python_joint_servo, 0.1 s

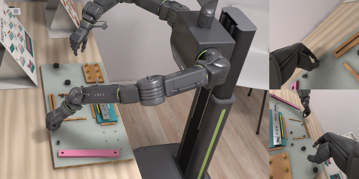R joints 90 61 -90 108 85 -54 9, 535 -201 173, 0 0 -100, 77 64 0, 18, tips 13 18 104, 13 61 105, 5 37 62, -8 34 56, -18 33 50. L joints 91 22 -121 65 68 -38 63, 688 143 40, 0 0 -100, -100 1 0, 2, tips 13 -29 104, 13 -51 105, 5 -37 60, -8 -34 53, -18 -33 48. Torso joints 689. Base. Camera 827 1305 1208, -29 -73 -62, -96 26 14
right.servo_j([1.575, 1.066, -1.567, 1.884, 1.476, -0.934, 0.162])
right.gripper.move(0.018)
right.move_thumb(0.013, 0.018, 0.104)
right.move_index(0.013, 0.061, 0.105)
right.move_middle(0.005, 0.037, 0.062)
right.move_ring(-0.008, 0.034, 0.056)
right.move_little(-0.018, 0.033, 0.050)
left.servo_j([1.597, 0.382, -2.113, 1.131, 1.191, -0.670, 1.102])
left.gripper.move(0.002)
left.move_thumb(0.013, -0.029, 0.104)
left.move_index(0.013, -0.051, 0.105)
left.move_middle(0.005, -0.037, 0.060)
left.move_ring(-0.008, -0.034, 0.053)
left.move_little(-0.018, -0.033, 0.048)
torso.move(0.689)
base.move(0.000, 0.000, 0.000)

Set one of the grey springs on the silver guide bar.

right.servo_j([1.572, 1.066, -1.567, 1.886, 1.473, -0.933, 0.163])
right.move_thumb(0.012, 0.018, 0.104)
right.move_index(0.012, 0.061, 0.105)
left.servo_j([1.721, 0.439, -2.121, 1.302, 1.199, -0.752, 1.156])
left.gripper.move(0.000)
left.move_thumb(0.013, -0.031, 0.103)
left.move_index(0.013, -0.049, 0.104)
left.move_middle(0.005, -0.037, 0.059)
left.move_ring(-0.008, -0.035, 0.053)
left.move_little(-0.017, -0.034, 0.048)
torso.move(0.690)
